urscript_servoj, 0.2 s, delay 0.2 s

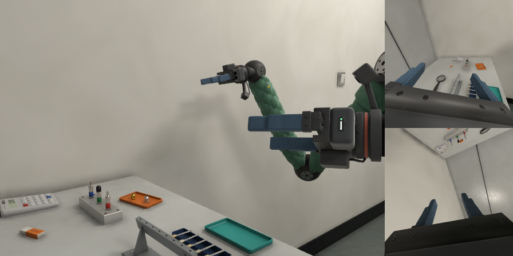R joints 19 32 13 132 -125 67 5, 707 -360 352, 89 43 -16, -42 90 10, 59. L joints 8 85 -17 131 -6 -12 -117, 688 364 284, 86 -51 -7, -49 -78 -40, 110. Torso joints 640. Camera 832 870 376, -5 -99 -16, -100 5 0
servoj([0.3272, 0.5627, 0.2301, 2.3060, -2.1806, 1.1778, 0.0915]) # right
rq_move(117) # right
servoj([0.1430, 1.4807, -0.2960, 2.2932, -0.1022, -0.2126, -2.0352]) # left
rq_move(0) # left
set_torso([0.640])

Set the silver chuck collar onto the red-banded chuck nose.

servoj([0.4683, 0.6281, 0.0056, 2.2019, -2.1394, 1.2913, 0.0039]) # right
rq_move(194) # right
servoj([0.1404, 1.4805, -0.2935, 2.2934, -0.1043, -0.2121, -2.0337]) # left
